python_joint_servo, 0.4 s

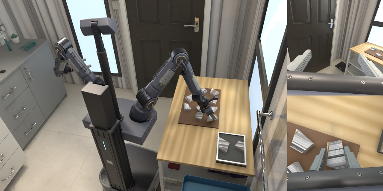R joints 32 27 -37 118 -47 -11 -135, 271 -590 823, 26 -41 -87, -84 -54 0, 41. L joints 98 9 15 117 62 99 34, 275 414 1075, 83 -56 -7, -56 -83 2, 110. Torso joints 499. Base. Camera -982 -775 2060, 67 38 -64, 42 -90 -10
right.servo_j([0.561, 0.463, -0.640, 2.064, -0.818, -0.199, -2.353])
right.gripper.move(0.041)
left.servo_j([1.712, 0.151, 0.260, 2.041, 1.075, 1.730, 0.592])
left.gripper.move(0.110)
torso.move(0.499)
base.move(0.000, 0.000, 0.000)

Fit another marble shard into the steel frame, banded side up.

right.servo_j([0.458, 0.378, -0.776, 2.073, -0.697, -0.050, -2.249])
right.gripper.move(0.032)
